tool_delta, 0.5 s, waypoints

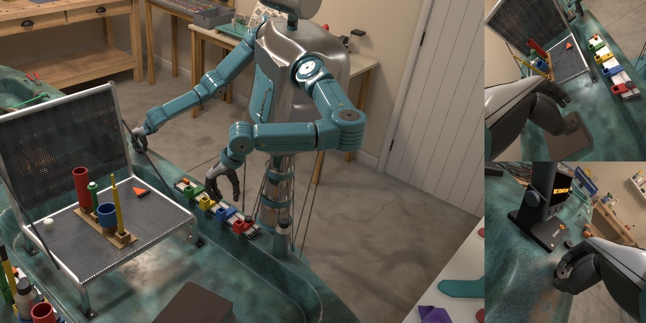R -367 1068 1649, 0 100 0, -73 0 68, 22, tips 15 27 124, 24 64 125, 7 64 125. L 8 818 1037, 29 95 -13, 87 -31 -38, 40, tips 15 -19 124, 24 -74 125, 6 -74 126. Base. Camera 1066, 4 55 83, 100 -6 0

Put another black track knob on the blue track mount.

R500500473500500495485t501506499i500497499m500496499 L500500500500500500499t500499500i500500500m500501500 B500500500
